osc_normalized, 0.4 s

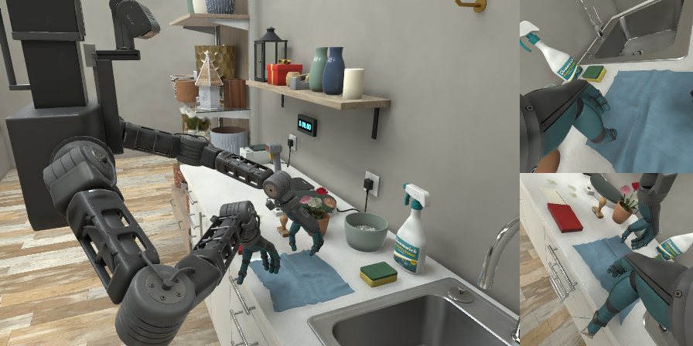R 427 -205 978, -13 -8 -99, 88 45 -15, 96, tips 16 -12 123, 21 106 124, 4 106 125, -13 107 122. L 618 -128 971, -6 3 -100, -77 64 6, 40, tips 15 -20 124, 21 -74 125, 4 -76 125, -13 -76 122. Base. Camera 134 -1006 1571, 34 88 -33, 93 -36 0

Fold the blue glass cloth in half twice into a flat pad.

[0.033, 0.216, -0.040, -0.010, 0.024, 0.143, -1.00, 0.000, 0.000, 0.000, 0.000, 0.000, 0.000, 0.000, 0.000, 0.000, 0.000, 0.000, 0.000, 0.082, 0.131, -0.028, 0.031, 0.029, 0.348, 0.13, 0.000, 0.000, 0.000, 0.000, 0.000, 0.000, 0.000, 0.000, 0.000, 0.000, 0.000, 0.000, 0.000, 0.000, 0.000]
